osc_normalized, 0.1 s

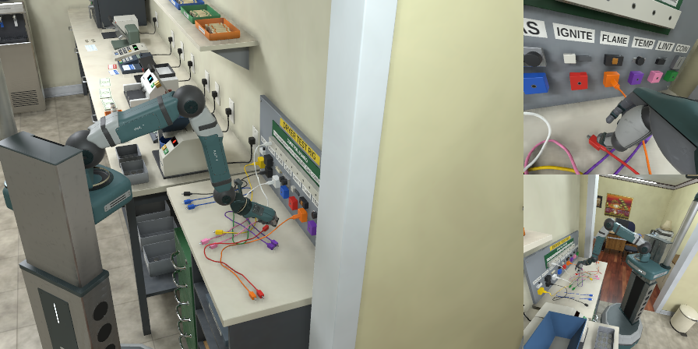R 493 -389 864, 52 8 -85, 17 -99 1, 12, tips 15 27 125, 15 66 125, 6 43 74. Base. Camera -946 -1194 2007, 75 44 -50, 50 -86 0

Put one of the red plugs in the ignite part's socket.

[0.005, 0.022, -0.022, 0.018, -0.065, -0.033, 0.74, 0.000, 0.000, 0.000, 0.000, 0.000, 0.000, 0.000, 0.000, 0.000, 0.000, 0.000, 0.000]
